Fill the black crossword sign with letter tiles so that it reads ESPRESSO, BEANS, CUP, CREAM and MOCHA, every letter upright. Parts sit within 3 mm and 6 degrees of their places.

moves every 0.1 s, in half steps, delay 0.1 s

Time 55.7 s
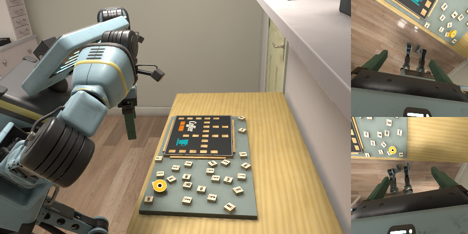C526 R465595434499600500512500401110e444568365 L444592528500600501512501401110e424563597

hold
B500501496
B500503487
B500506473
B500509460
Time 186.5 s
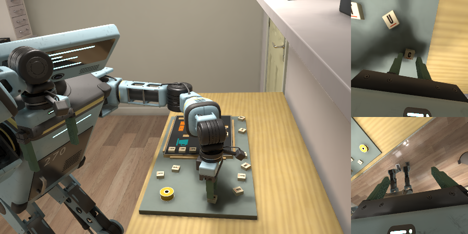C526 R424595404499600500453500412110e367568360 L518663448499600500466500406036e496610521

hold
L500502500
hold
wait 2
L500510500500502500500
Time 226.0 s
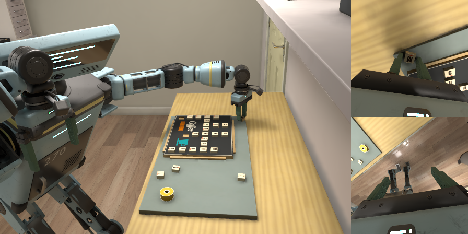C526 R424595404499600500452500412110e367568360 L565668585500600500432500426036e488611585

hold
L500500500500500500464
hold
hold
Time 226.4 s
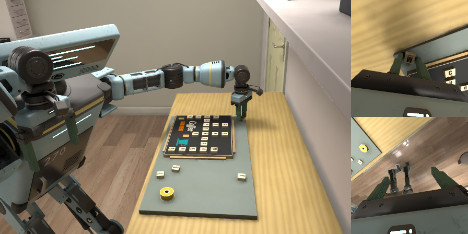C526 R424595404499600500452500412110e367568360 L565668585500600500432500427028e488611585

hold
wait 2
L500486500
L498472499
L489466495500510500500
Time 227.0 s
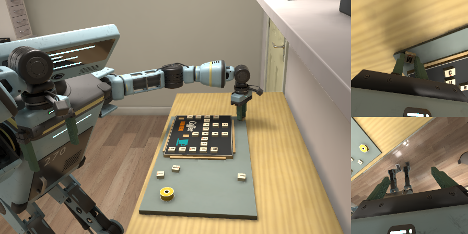C526 R424595404499600500452500412110e367568360 L565666585500600500432500427026e488610585

L479468489500524500500
L459472478500546500500
L442476469500564500500
L422484463500582500500
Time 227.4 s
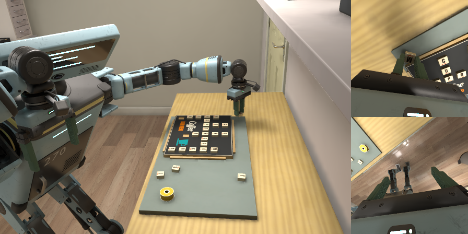C526 R424595404499600500452500412110e367568360 L559660582500600500416500446026e481608595

L410490455500596500500
L406496451500602500500
L406498451499604502500
L406500451501604503500
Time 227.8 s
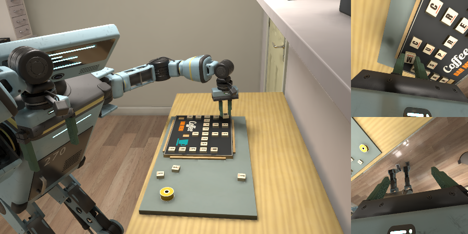C526 R423595404499600500452500412110e367568360 L543658573501600501400501504026e472608605

L405502453502604501500
L405502453500604500500
L405500453499602502500
L411500453499598502500
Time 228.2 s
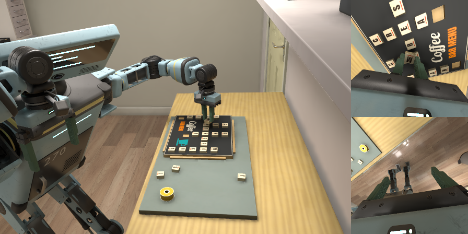C526 R423595404499600500452500412110e367568360 L520658562501600501439500579026e462607613

L419502457499592502500
L429508463500578500500
L445514472500560500500
L462516482499542502500
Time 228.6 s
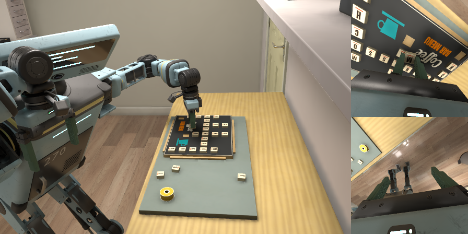C526 R423595404499600500452500412110e367568360 L504659553501600501497500600026e458606616

L477516488499526502500
L490516493500512500500
L496514498500504500500
L500510500
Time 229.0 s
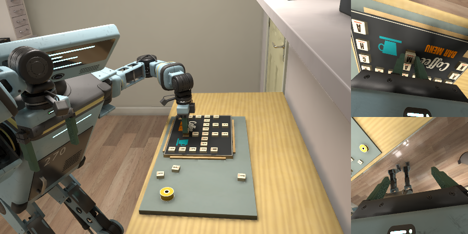C526 R424595404499600500452500412110e367568360 L499662551500600500515500599026e458606616

L502506501
L500504500
L500502500
L500502500
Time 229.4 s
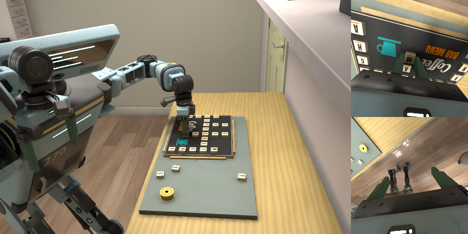C526 R424595404499600500452500412110e367568360 L499663551500600500515500599026e458606616

hold
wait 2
L500502500502500501500
L500504500505498504500
L500506500
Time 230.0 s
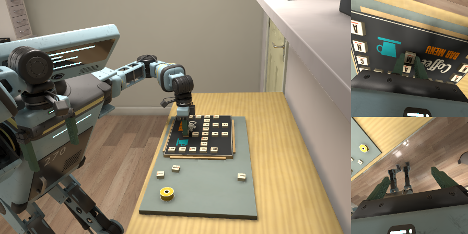C526 R423595404499600500452500412110e367568360 L499664551499600501515499599026e459607615

L503508499
L500510500
L500510500500500500510
L500508500500500500507
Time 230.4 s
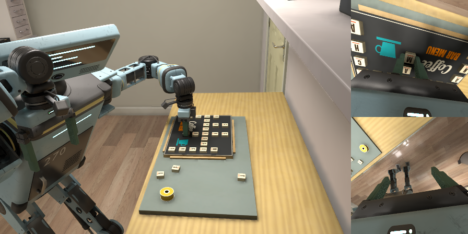C526 R423595404499600500452500412110e367568360 L499666551498600502514498599026e460607615

hold
hold
hold
hold
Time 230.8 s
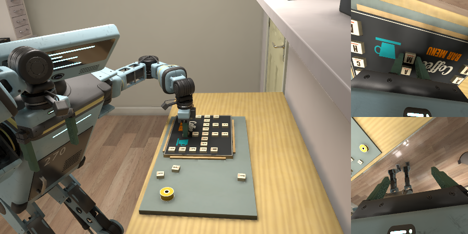C526 R423595404499600500452500412110e367568360 L500666551498600502514498599033e460607615

hold
hold
L500486500
L501474498
L498472488
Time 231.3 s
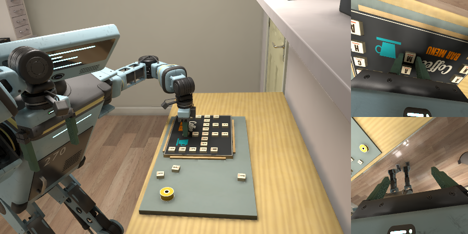C526 R424595404499600500452500412110e367568360 L500664551498600502514498599033e460607615

L494476473500502500503
L489482445500504500500
L484486419500506500500
L480492398498506499500
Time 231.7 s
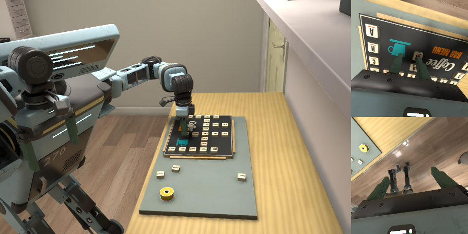C526 R423595404499600500452500412110e367568360 L498659540498600502517498599036e468609609

L479496387498506499500
L477498381498508499500e581516406
L477500379498508499500e575512400
L479502387498506499500e564512401
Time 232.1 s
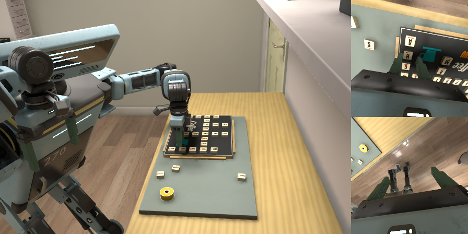C526 R424595404499600500452500412110e367568360 L494659517499600501521499598036e481612595

L479506396497506501500
L484510415498506499500
L487514434498504499500
L491516455
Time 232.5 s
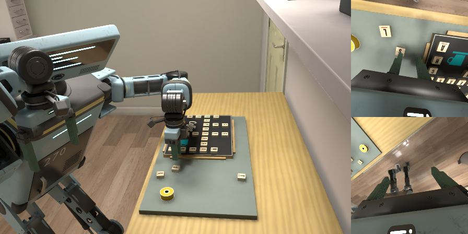C526 R424595404499600500452500412110e367568360 L490660496500600501525499597036e493615574

L495516472500502500500
L498512488
hold
L500504500
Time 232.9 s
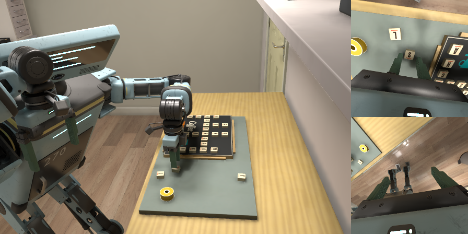C526 R424595404499600500452500412110e367568360 L489663491500600501526499596036e495617567

hold
hold
hold
L500512500
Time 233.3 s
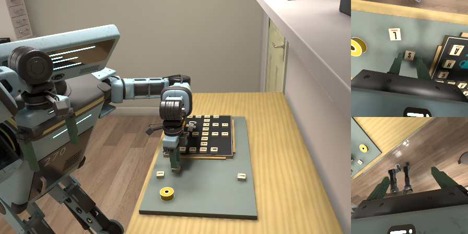C526 R424595404499600500452500412110e367568360 L489664491500600501526499596036e495617567

L500524500
L500526500
L500518500
L500510500
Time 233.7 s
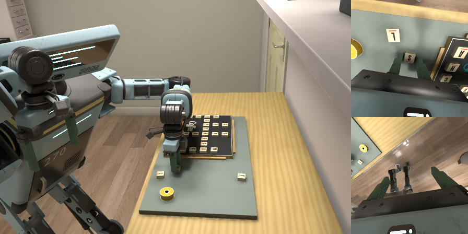C526 R424595404499600500452500412110e367568360 L489668491500600501526499596036e495619567

hold
hold
L500500500500502500464
hold
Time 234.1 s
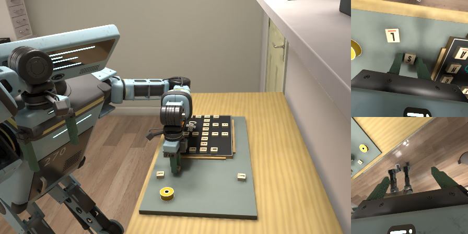C526 R424595404499600500452500412110e367568360 L489669491500600501527499596033e495620567

hold
hold
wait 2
L500488500
L499474502500498500500
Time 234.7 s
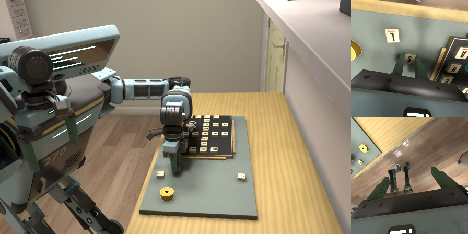C526 R424595404499600500452500412110e367568360 L489668491500600501527499596026e495619567

L500466511500488500500
L502468527500476500500
L504472552499454502500e484478554
L505476574499434502500
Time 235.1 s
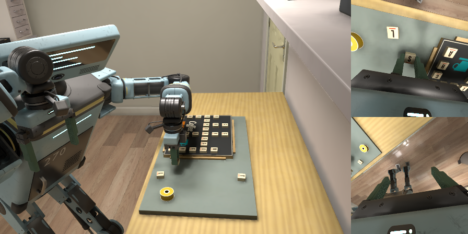C526 R424595404499600500452500412110e367568360 L489662495500600500514500599026e494617570

L506482594502416501500
L505490605502404501500
L508494610501400503500
L507498612501400503500
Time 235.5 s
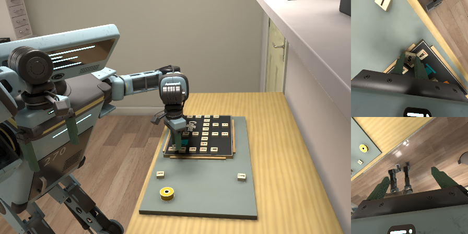C526 R424595404499600500452500412110e367568360 L490658516500600500451500587026e485613589

L508500610502400501500
L508500610502398501500
L508500610499398502500
L508500610499400502500
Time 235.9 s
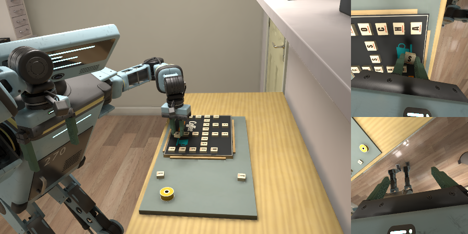C526 R424595404499600500452500412110e367568360 L492658543500600500402500520026e461607614

L508500608502400501500e406476553
L508500610502400501500e405484544
L508500608500400500500e410480533
L509500611500400500500e418478524
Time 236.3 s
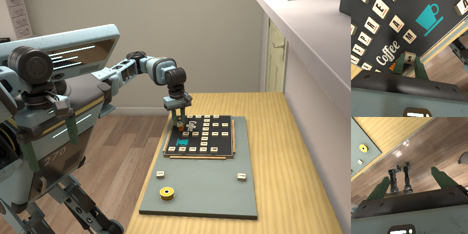C526 R424595404499600500452500412110e367568360 L493658564500600500411500455026e445603622

L508500603501406503500e432482517
L507500596500412500500e441488512
L505504580500426500500e456492507
L506510563500442500500e470494505
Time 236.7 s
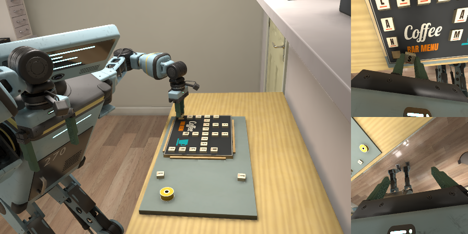C526 R423595404499600500453500412110e367568360 L494659588500600500465500406026e427599626

L503514543502462501500
L502516525502478501500
L502514512500490500500
L501512503
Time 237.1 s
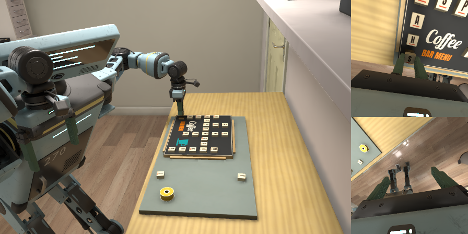C526 R424595404499600500452500412110e367568360 L494662594500600500485500401026e425598627

L500510500
L499506497
L501504498
L500502500
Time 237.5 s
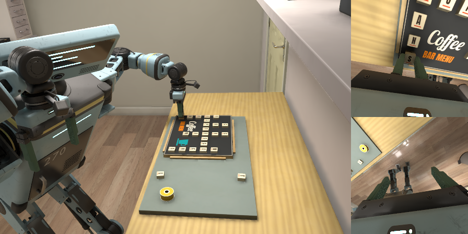C526 R424595404499600500452500412110e367568360 L494663594500600500485500401026e425598627

L500502500
hold
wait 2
L500502500504500500500
L498506499507500499500
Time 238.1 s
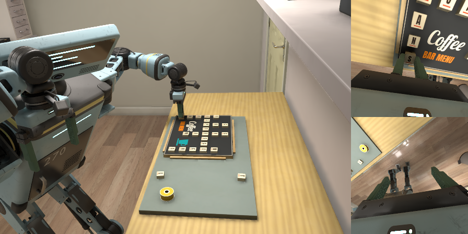C526 R424595404499600500452500412110e367568360 L494664594500600500485500401026e425598627

L498510499
L500510500
L500510500
L500510500500500500510
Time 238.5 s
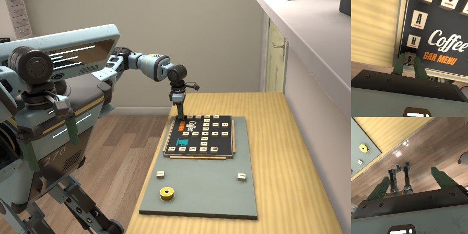C526 R423595404499600500452500412110e367568360 L494665594500600503485503401026e426597626

L500506500500500500507
hold
hold
hold
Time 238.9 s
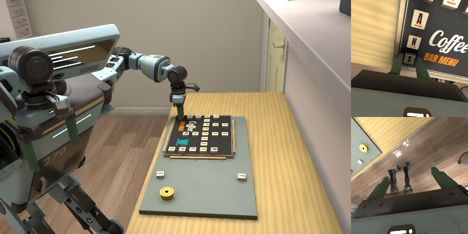C526 R424595404499600500452500412110e367568360 L494667594500600503485503401033e426597626

hold
L500486500
L500472500
L496466500
L490464502500500500540e487500501
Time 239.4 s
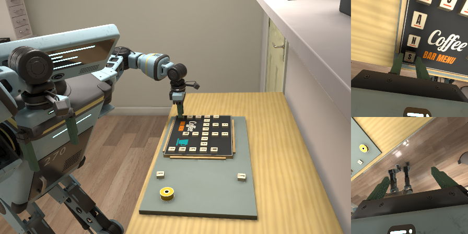C526 R424595404499600500452500412110e367568360 L494662594500600503485503401033e425597626

L481460503500500500540e477504503
L474454504498500499540
L468442504497500501528
L468434504497500501500
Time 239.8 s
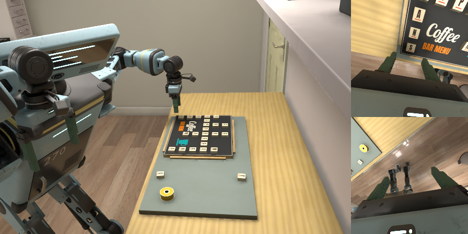C526 R424595404499600500453500412110e367568360 L489653595501600502485502401074e421597627

L473440502497500501500
L478454501
L486470503
L493482501e493506501
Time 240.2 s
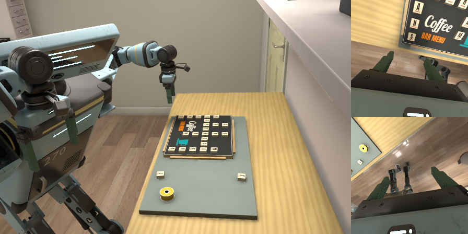C526 R423595404499600500452500412110e367568360 L484641595500600501485501401080e414595627

L497492501
hold
L500500500
hold
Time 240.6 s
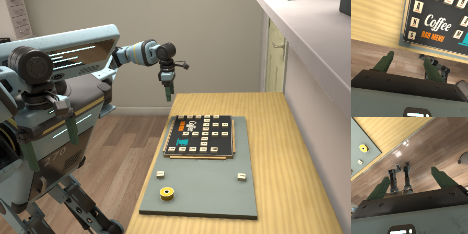C526 R424595404499600500452500412110e367568360 L483640595500600501485501401080e414596627

hold
hold
hold
hold
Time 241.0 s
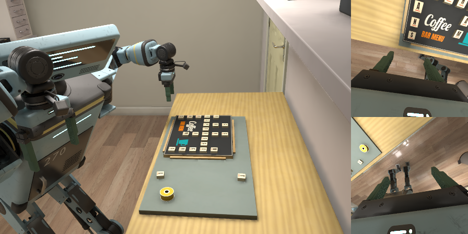C526 R424595404499600500452500412110e367568360 L483640595500600501485501401080e414596627

hold
hold
hold
hold
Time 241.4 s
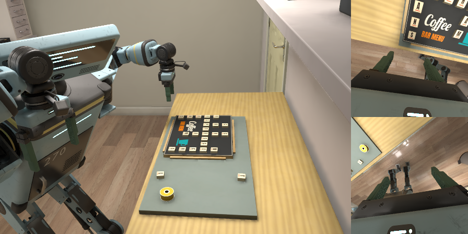C526 R424595404499600500452500412110e367568360 L483640595500600501485501401080e414596627

done
